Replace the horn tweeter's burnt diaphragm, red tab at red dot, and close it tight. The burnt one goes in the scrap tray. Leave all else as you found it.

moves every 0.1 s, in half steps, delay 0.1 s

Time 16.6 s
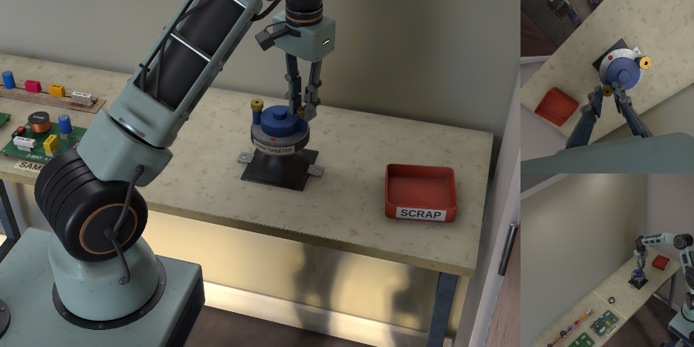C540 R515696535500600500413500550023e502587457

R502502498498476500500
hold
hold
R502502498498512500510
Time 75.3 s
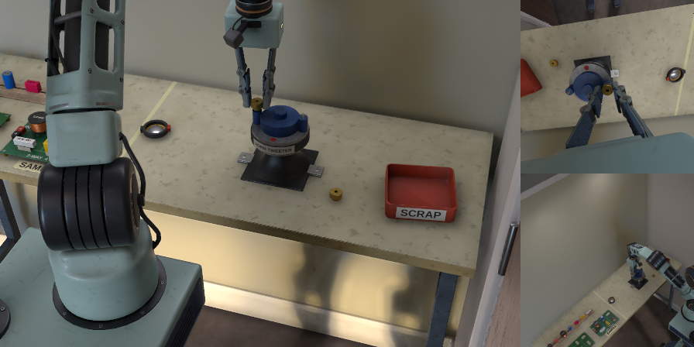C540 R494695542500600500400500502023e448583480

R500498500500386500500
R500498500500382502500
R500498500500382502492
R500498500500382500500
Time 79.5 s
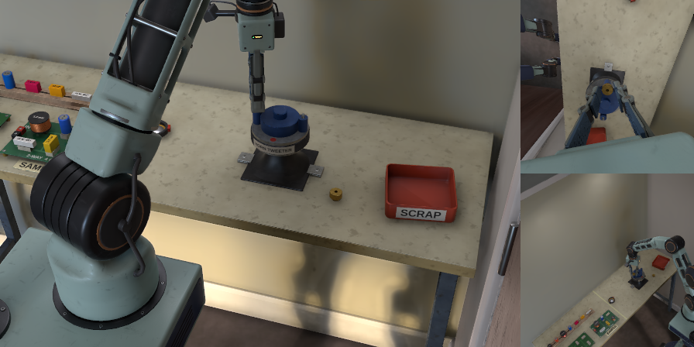C540 R494694542500600500515500599031e480580467

R500500500500616500500
R500500500498616500500
R500500500498616500500
R500498500500616500500
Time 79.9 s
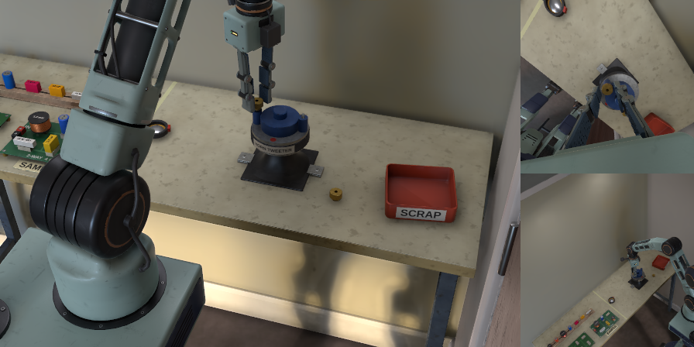C540 R494694542499600499586501552031e474579470

R500498500500616500500
R500500500500616500500
R500502500500616500500
R500500500498618500500
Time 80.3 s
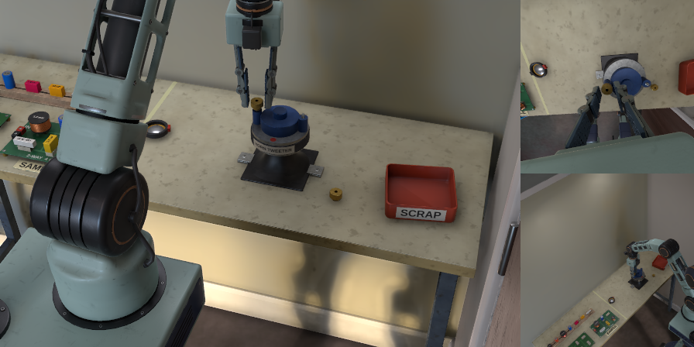C540 R494694542499600500594501467031e467578472

R500498500498618500500
R500500500500616500500
R500500500500618498500
R500500500498618500500
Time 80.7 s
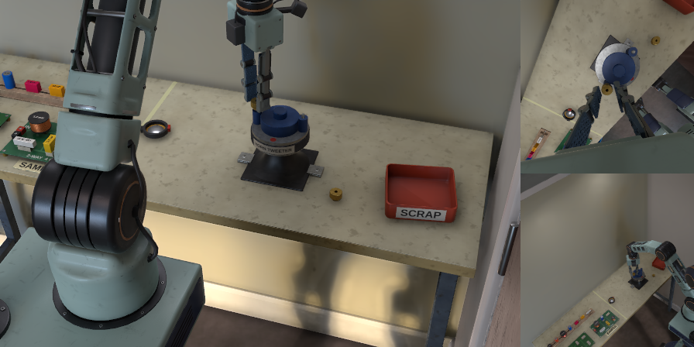C540 R494694542499600500534500406031e461579475

R500500500500616500500
R500502500500616500500
R500502500500616500500
R500500502498616500500
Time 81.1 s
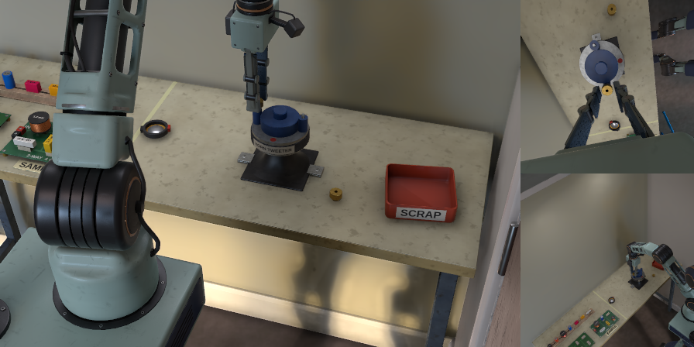C540 R494694542499600500449499414031e455580477

R500500500498618500500
R500500500498616500500
R500500500500618498500
R500500500500610498500
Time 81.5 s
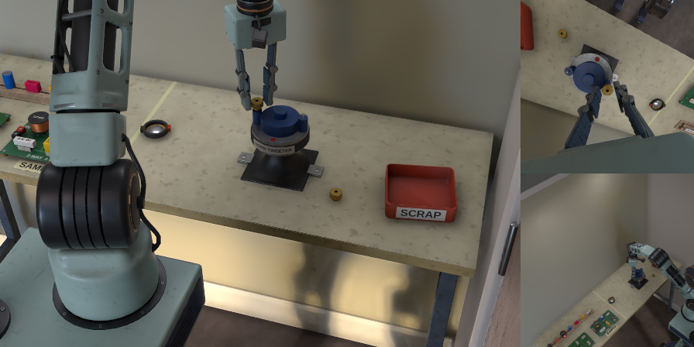C540 R494694542499600499401499486031e448583480

R498500498500568500500
R500500500
hold
hold
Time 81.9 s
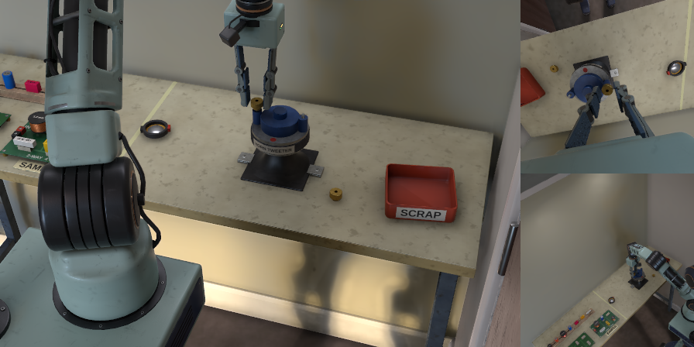C540 R494694542499600500404499527031e445584481

R500500500500488500486
R500500500500472500500
R500500500500436500500
R500500500500402500500
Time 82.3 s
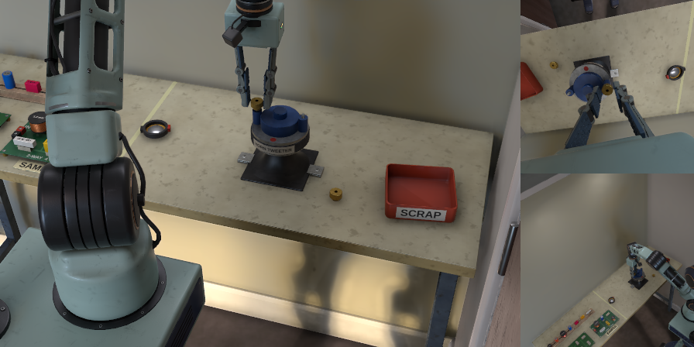C540 R494694542499600500401499517025e446583481

R500500500500386500500
R500500500500384500500
R500500500500382500492
R500500500502382500500
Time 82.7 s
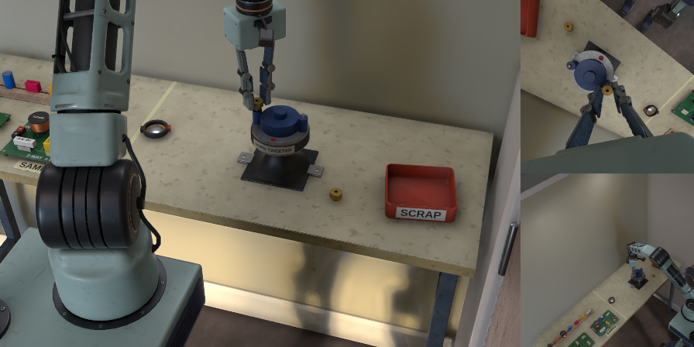C540 R494694542500600499427499432023e454580478

R500500500502384502500
R500500500500384502500
R500500500502384500500
R500500500502382502500
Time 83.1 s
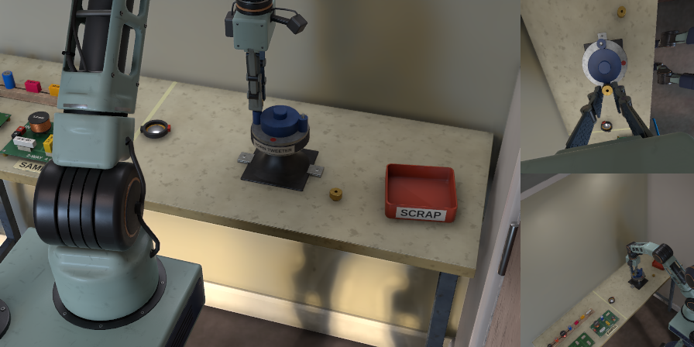C540 R494694542500600499505499400023e460579475

R500500500500382502500
R500500498500382500500
R500500498500384502500
R500500498500382502500
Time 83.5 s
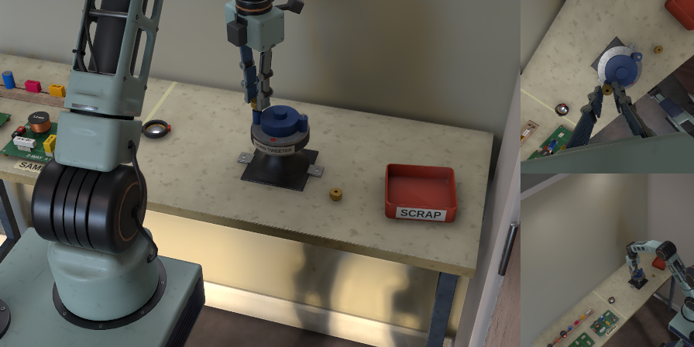C540 R494694542500600500581500441023e467578472

R500500498500382502500
R500500498500382502500
R500500498500382502500
R500500498500384502500
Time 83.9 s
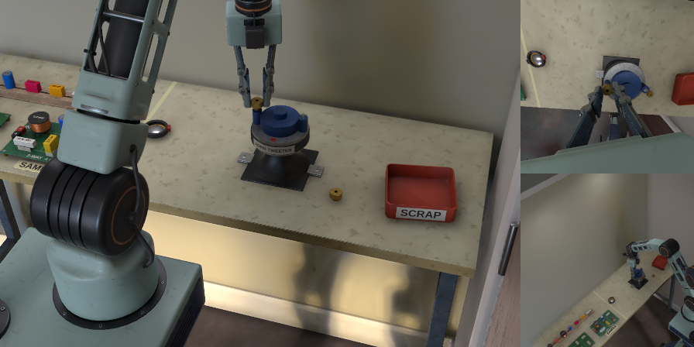C540 R494694542500600500599500515023e472578470

R500500498500384502500
R500500498500382502500
R502498498500384502500
R502498498500382500500
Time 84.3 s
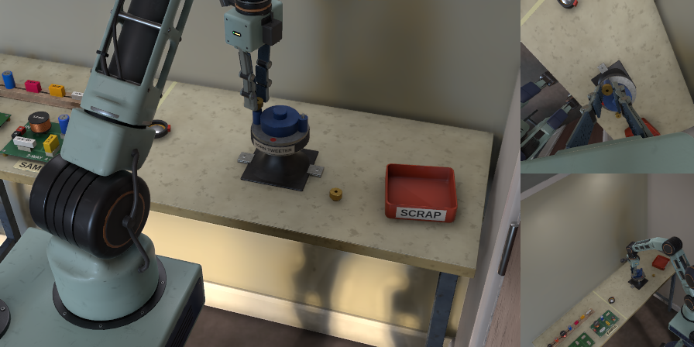C540 R494694542500600500542500591023e480579467

R502498498500382500500
R502496498498382500500
R502496498500384500500
R502496500500382500500
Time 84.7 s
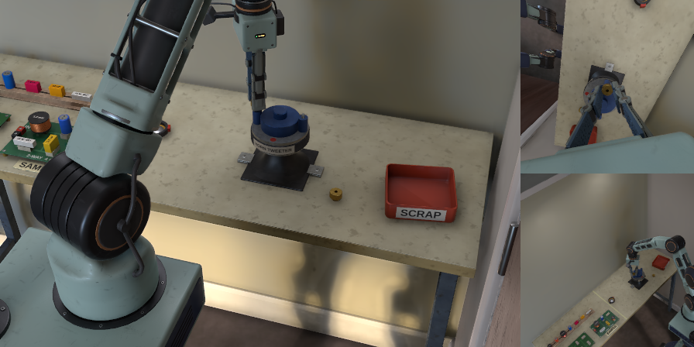C540 R494694542499600500456500590023e487581465

R500496500500382500500
R500498500500390500500
R500500500500432502500
hold
